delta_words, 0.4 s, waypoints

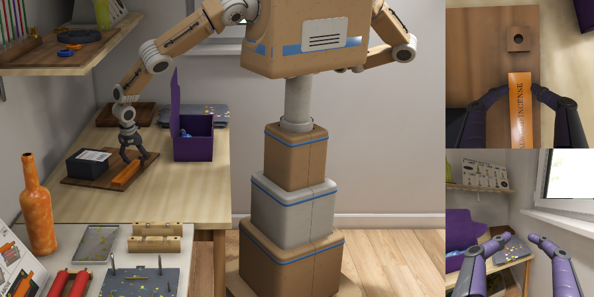R 298 491 2169, -89 -2 45, 45 0 90, 28, tips 0 -23 146, 0 22 147. L -347 804 1720, 6 97 24, 96 0 -26, 34, tips 0 26 146, 0 -25 146. Base. Camera 833, 0 40 92, 100 1 0

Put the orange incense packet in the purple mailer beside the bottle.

R up 2 close 1t500500500i500500500 L up 2 close 16t500486495i500520493 B500500500
